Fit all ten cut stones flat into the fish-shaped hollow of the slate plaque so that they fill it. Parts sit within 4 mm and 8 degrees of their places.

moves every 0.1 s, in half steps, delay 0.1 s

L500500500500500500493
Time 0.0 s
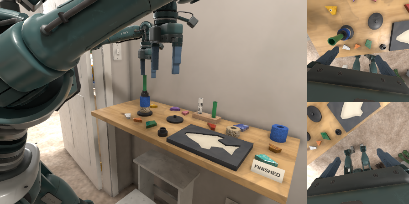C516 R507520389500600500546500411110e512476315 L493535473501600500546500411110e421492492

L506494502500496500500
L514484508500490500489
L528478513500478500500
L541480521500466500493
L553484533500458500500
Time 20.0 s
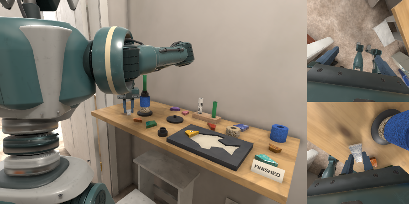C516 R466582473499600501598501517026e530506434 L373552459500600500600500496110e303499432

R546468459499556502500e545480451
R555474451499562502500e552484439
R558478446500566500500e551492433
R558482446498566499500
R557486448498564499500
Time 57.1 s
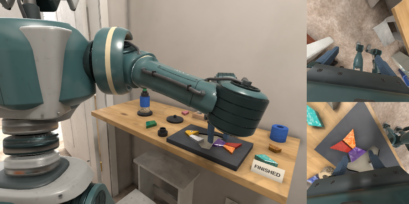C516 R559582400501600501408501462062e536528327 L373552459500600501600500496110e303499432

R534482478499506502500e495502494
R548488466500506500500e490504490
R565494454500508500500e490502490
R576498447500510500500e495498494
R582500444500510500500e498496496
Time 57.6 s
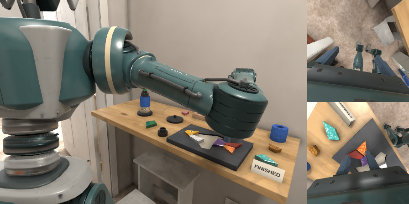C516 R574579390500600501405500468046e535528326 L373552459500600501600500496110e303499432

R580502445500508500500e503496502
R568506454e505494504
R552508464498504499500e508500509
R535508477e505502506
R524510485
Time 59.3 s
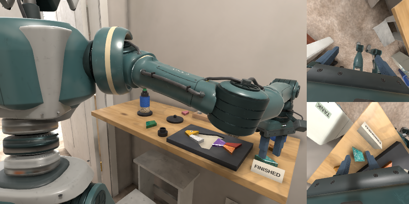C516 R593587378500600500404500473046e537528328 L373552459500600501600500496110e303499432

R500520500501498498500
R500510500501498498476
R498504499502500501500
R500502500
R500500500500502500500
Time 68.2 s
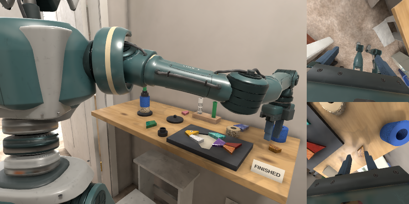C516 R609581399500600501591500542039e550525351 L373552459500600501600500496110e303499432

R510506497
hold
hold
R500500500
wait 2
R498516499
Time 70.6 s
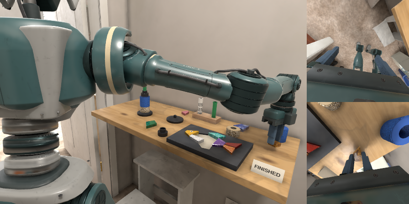C516 R607581398501600501589499545023e549526347 L373552459500600500600500496110e303499432

R418468498500468500500e470522450
R404478500500466503500e466518446
R397488500500462503500e466512449
R397496500499462502500e469494451
R396502501500462500500
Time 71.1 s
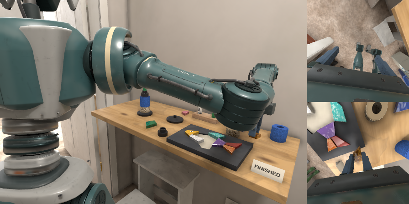C516 R584575397501600501571499571023e540529333 L373552459500600500600500496110e303499432

R396506501502462501500
R396510501500464503500e472484461
R399514501500470503500e477478470
R412518501500478503500e479486474
R432518501500486503500e483500482
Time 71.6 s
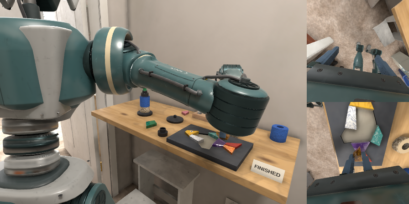C516 R556577396501600501545499589023e533526323 L373552459500600500600500496110e303499432

R454518501499492502500e490504490
R472514501
R482510501
R490506500
R496504499
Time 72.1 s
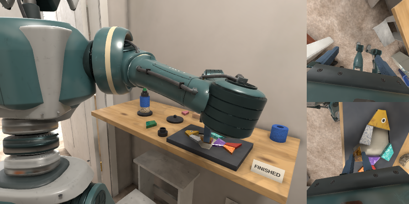C516 R546581396500600501541499591023e532526322 L373552459500600501600500496110e303499432

hold
hold
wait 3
R500504500
R500508500501498498500
R502510501
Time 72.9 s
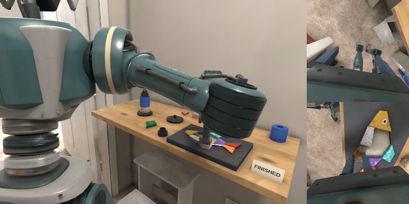C516 R546582396500600501541499591023e531526322 L373552459500600501600500496110e303499432

R500508500
R500508500
R500510500
R500510500
R500510500
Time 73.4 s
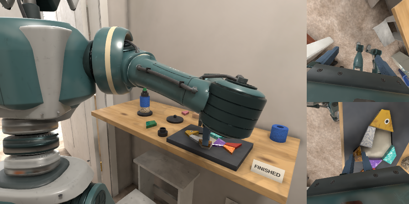C516 R546584396501600501540499592023e531526322 L373552459500600501600500496110e303499432

R500510500
R498508499
R500504497
R500502497
hold
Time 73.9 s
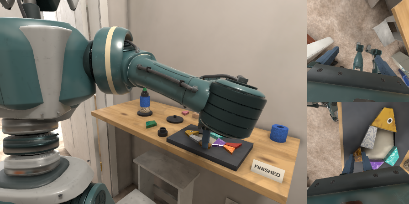C516 R546586396501600501540499592023e531526321 L373552459500600501600500496110e303499432

hold
R500500497500500500510
R500500497500500500506
R500500500
hold
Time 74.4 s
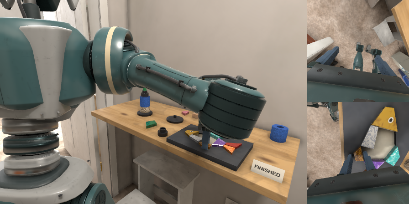C516 R546586395501600501540499592029e531526321 L373552459500600501600500496110e303499432

hold
hold
R500484500e497506498
R499470502
R494468511500504500500
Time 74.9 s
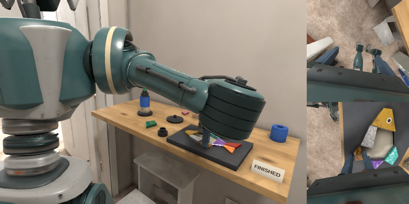C516 R546583396501600501540498592029e531527321 L373552459500600501600500496110e303499432

R492474524500508500505
R486478542499512502500
R481482561500518500507e547504553
R476488582500522500500
R473490598500524500504
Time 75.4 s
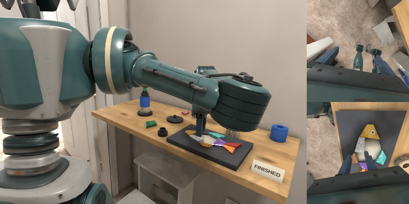C516 R541578409501600501552499585039e541526333 L373552459500600501600500496110e303499432

R477492603500524500500
R481494604502526501505
R486496605502526501500
R490500603502526501504
R494500604502526501500
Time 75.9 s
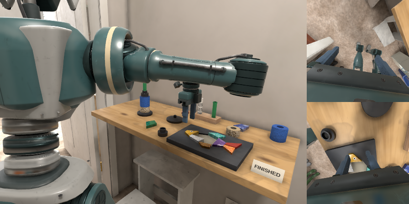C516 R536576436500600501571500571051e555516363 L373552459500600501600500496110e303499432

R500502603500524500505
R504502604500524500500
R510504603501524498500e493466602
R514504604503526500500e485466602
R520506603503526500500
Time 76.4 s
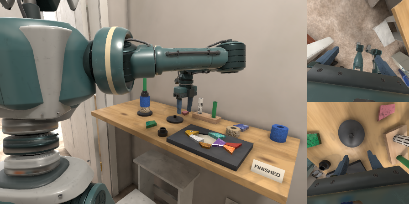C516 R537577464500600500585500552056e554506392 L373552459500600501600500496110e303499432

R525508602502522501500
R529508597500518500500
R527510581500514500500
R522510564501510498500
R517512543
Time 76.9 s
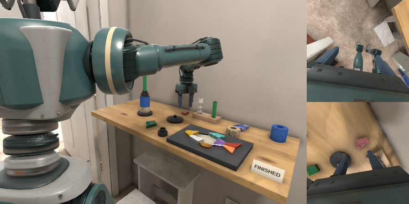C516 R543580488500600500593500538056e545505415 L373552459500600501600500496110e303499432

R513510530
R510508517
R506506509
hold
hold
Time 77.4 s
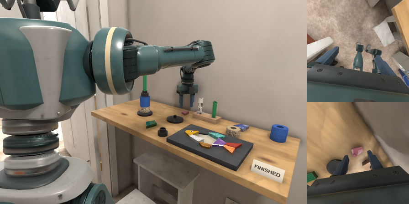C516 R545582493500600500593500537056e543507420 L373552459500600501600500496110e303499432

hold
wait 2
R500508500
R500518500
R498524499499500502500
R498524499
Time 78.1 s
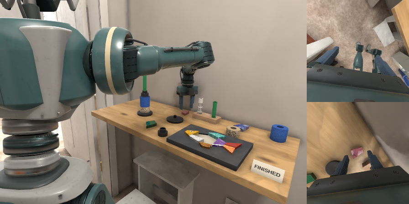C516 R545585492500600500593500537056e542508420 L373552459500600501600500496110e303499432

R500522500
R500518500
R500512500
R500506500502500501476
hold
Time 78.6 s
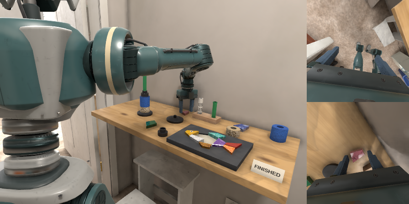C516 R545589493499600500593501537052e542510421 L373552459500600501600500496110e303499432

R500502500500500500500
hold
hold
hold
R500488500
R500474500500498500500
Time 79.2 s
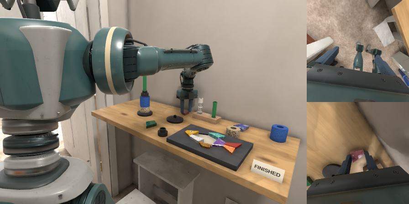C516 R545589492499600500593501537040e542510421 L373552459500600501600500496110e303499432

R500464497500492500500
R500462490500482500500
R500464483500468500500
R501466476500454500500
R500470470500442500500e517484468
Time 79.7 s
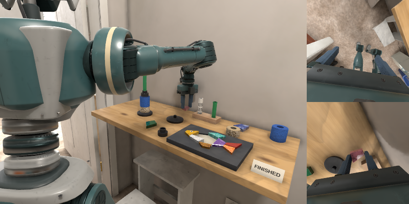C516 R545580490499600500584500554040e545506415 L373552459500600500600500496110e303499432

R501476463499436502500e518486463
R501480458499434502500
R501484458500434500500
R501486458500436500500
R501488458499434502500
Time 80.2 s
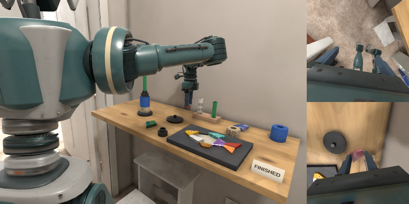C516 R545574479499600500539500592040e550505404 L373552459500600500600500496110e303499432

R500490460499434502500
R500492460500434500500
R501494458500434500500
R503496460500434500500
R502496461500434500500
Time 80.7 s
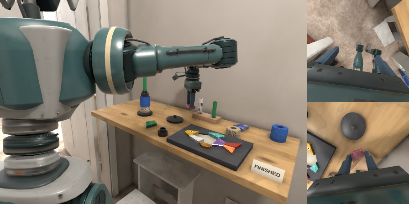C516 R546572468499600500478500598040e554507393 L373552459500600500600500496110e303499432

R500498460498434499500
R500498457497434500500
R501500458499434502500
R501500458499434502500
R500500460500434500500
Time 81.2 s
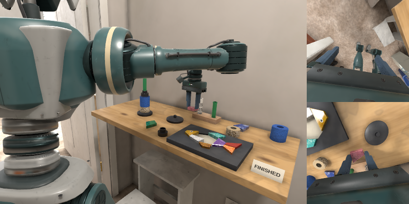C516 R546571457500600499426500567040e556510382 L373552459500600500600500496110e303499432

R500502460500434500500
R501502458499434502500
R501502458499434502500
R501502458500434500500
R501502458500434500500e494518455
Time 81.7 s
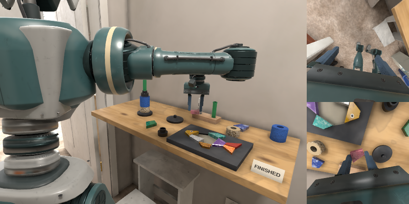C516 R547572446500600499401500512040e556513371 L373552459500600500600500496110e303499432

R500504460499434502500e491522458
R502504461499432502500
R502504461500434500500
R501504458500434500500
R501504458500434500500
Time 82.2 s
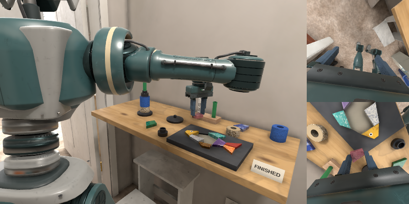C516 R548573435501600500412500452040e554518359 L373552459500600501600500496110e303499432

R501504458499432502500e486520459
R500506460499434502500
R500506460500434500500
R501506458500434500500
R501506458499434502500e481512458
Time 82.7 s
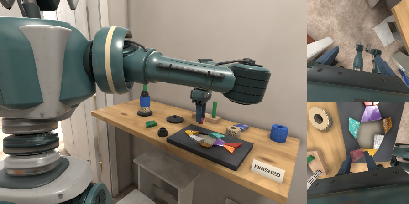C516 R548574424501600501457501410040e550522348 L373552459500600500600500496110e303499432

R500506460499434502500e480514457
R500506460500434500500e477514460
R501508458500434500500e476510459
R501508458500432500500e476502459
R501508458500434500500e475502461
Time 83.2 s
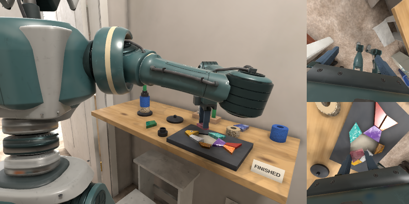C516 R549576413500600501517501402040e544524336 L373552459500600501600500496110e303499432

R500510460499440502500e475502463
R502510461499446502500e475500466
R501512466500460500500e476500469
R499512474500476500500
R500510483500488500500
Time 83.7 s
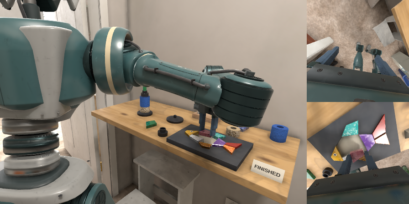C516 R549579403499600501562501421040e537525328 L373552459500600501600500496110e303499432

R501510488
R500506493500498500500
R498504496
hold
hold
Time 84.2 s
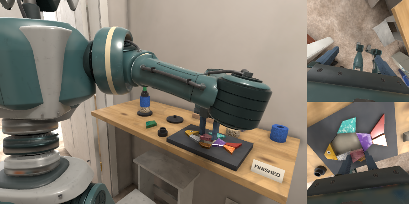C516 R549581401499600501564501423040e536524326 L373552459500600501600500496110e303499432

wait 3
R502502501
R502504501
R500508500
R498508499
R500508500
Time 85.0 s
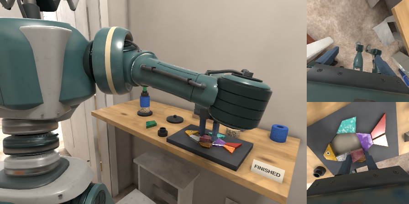C516 R549582401499600501564501423040e536524326 L373552459500600501600500496110e303499432

R500508500
R500510500
R500510500
R500508500
R500508500e497510498
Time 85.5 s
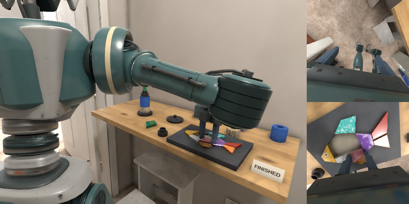C516 R549584401499600501564501423040e536524326 L373552459500600501600500496110e303499432

R498506499e497508498
R497502498500502500500
hold
hold
R498502499500502500510
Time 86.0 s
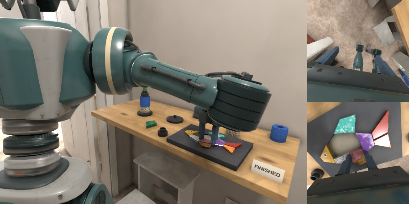C516 R549585401500600501563501422040e536525326 L373552459500600501600500496110e303499432

R498502499500500500506
hold
hold
hold
hold
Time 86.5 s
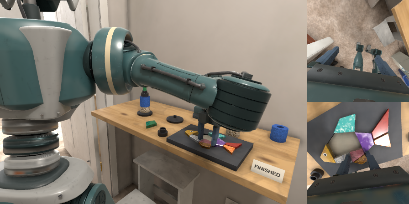C516 R549585401500600501563501422046e536525326 L373552459500600501600500496110e303499432

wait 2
R500486500
R502470501
R508466506500502500500
R516472515500502500504
R531480526500504500500e522502527
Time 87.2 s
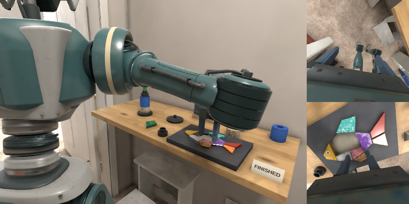C516 R550580401500600501562501422046e537524327 L373552459500600501600500496110e303499432

R545484537500504500504e531500539
R561488546500506500500e539494552
R572492554500506500503e543490563
R575496560500506500500e542488567
R577498561500506500504
